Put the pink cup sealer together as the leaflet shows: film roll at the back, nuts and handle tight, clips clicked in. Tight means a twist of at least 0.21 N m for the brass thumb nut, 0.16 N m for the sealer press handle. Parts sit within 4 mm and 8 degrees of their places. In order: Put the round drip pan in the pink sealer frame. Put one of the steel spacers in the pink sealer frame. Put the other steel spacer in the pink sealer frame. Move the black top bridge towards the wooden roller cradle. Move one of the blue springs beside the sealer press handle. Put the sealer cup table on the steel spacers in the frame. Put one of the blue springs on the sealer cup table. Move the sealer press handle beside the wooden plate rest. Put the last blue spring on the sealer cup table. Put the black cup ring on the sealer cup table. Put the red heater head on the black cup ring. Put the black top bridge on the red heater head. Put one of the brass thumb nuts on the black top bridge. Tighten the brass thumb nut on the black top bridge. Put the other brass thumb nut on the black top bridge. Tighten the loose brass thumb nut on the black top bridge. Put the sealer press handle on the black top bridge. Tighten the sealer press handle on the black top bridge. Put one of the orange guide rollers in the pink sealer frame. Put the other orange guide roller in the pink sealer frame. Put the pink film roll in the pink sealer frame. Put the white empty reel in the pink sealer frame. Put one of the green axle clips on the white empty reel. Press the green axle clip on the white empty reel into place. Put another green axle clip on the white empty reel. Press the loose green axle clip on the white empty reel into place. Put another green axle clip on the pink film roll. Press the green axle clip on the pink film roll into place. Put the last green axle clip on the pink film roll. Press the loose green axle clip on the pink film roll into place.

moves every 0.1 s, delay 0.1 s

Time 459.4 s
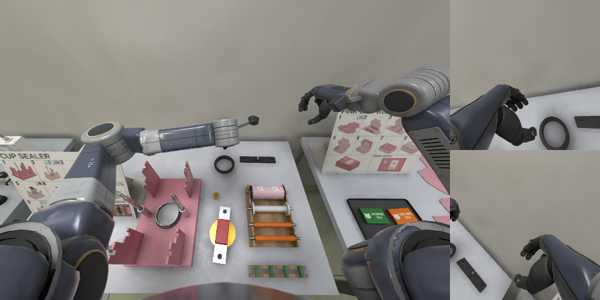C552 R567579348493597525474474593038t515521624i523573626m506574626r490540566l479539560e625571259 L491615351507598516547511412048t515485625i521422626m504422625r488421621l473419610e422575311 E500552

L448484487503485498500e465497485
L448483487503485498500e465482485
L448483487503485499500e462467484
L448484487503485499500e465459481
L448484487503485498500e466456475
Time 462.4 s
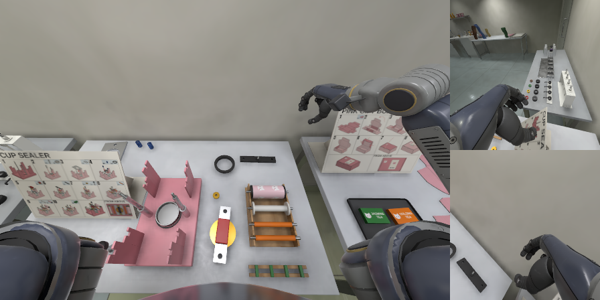C552 R568579349493597525474474593038t515521624i523573626m506574626r490540566l479539560e625571260 L327574313472587541583500555048t515485625i521422626m504422625r488421621l473419610e375547232 E500552

L493536497
L499526499
L501512499500500500500
L502503499
hold
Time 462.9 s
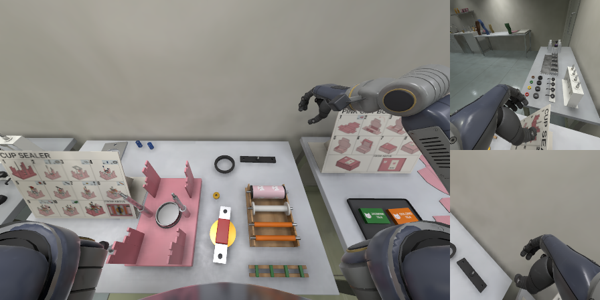C552 R568579349493597525474474593038t515521624i523573626m506574626r490540566l479539560e625571260 L325586313471587541582500557048t515485625i521422626m504422625r488421621l473419610e374554231 E500552

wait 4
L501500498
hold
hold
L501499499
hold
Li500498500
Lt500506501i500492501m500495501r500506498l500502500
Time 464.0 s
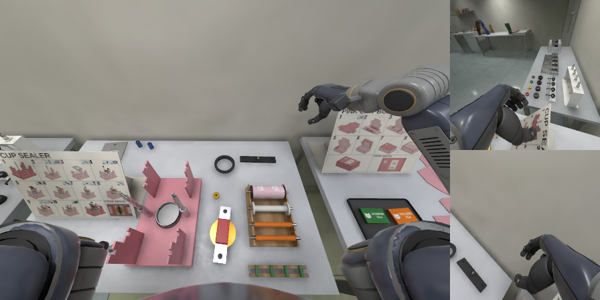C552 R568579349493597525474474593038t515521624i523573626m506574626r490540566l479539560e625571260 L325586313471587541582500557048t515485625i521422626m504422625r488421621l473419610e374554231 E500552

Lt500516501i501482501m501486502r501522488l502517497
Lt500523499i502480500m502478501r502538465l506536483
Lt500520497i502482497m502478499r502531456l506539461
Lr501514461l503524458
Lr501502482l501506471
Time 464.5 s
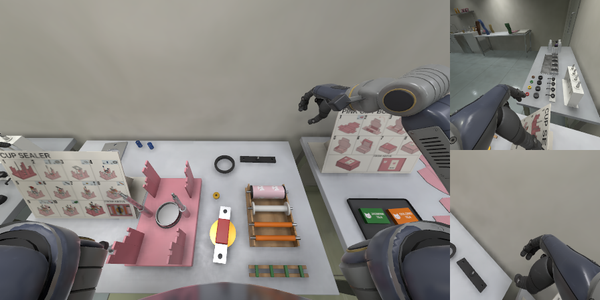C552 R568579349493597525474474593038t515521624i523573626m506574626r490540566l479539560e625571260 L325586313471587541582500557096t515510623i523398626m506396626r490461575l478463573e374554231 E500552

Ll500499490
Lt500501500r500500498l501500497
Ll501500498
R501496499e500497500 L500496499r500499497l500499497e500494501
R501491499e500491500 L500491499r500500498e500489501
R500486499e500486500 L501485499r500500498e500485501
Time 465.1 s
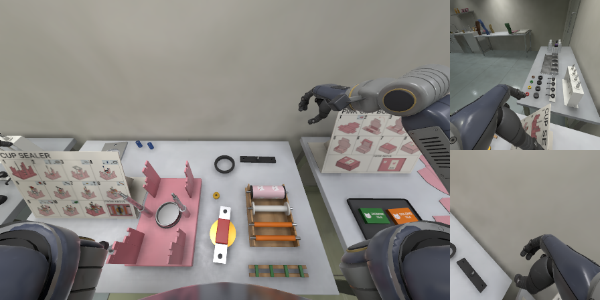C552 R568579349493597525474474593038t515521624i523573626m506574626r490540566l479539560e625571260 L325586313471587541582500557096t515512623i523399626m506394625r490460568l479461561e374553231 E500552

R500481498e500481501 L501480498r500500499e500481501
R501476498e500478502 L501475498e500479501
R501476499e500479502 L501475499e500479502
R500477499e500479502 L501477499e500479502
R501482499e500482501 L500482499e499482501
